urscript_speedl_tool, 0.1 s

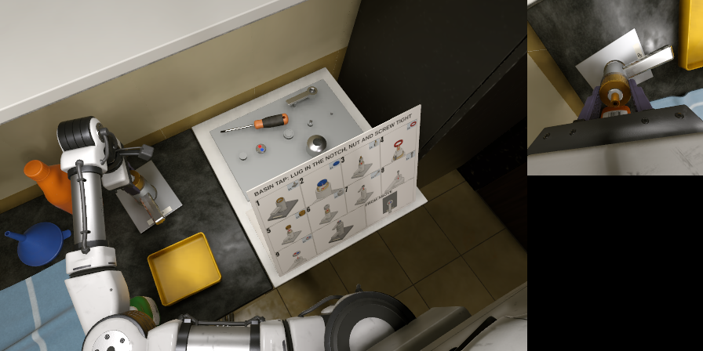R -330 752 300, 2 100 1, 36 0 -93, 47. Base. Camera 871, -1 92 38, 100 1 0

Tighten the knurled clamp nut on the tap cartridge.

speedl(in_tool([0.021, -0.007, 0.020, 0.02, 0.07, -0.13]), a=5)
rq_move(169)
set_base([0.000, 0.000, 0.00])
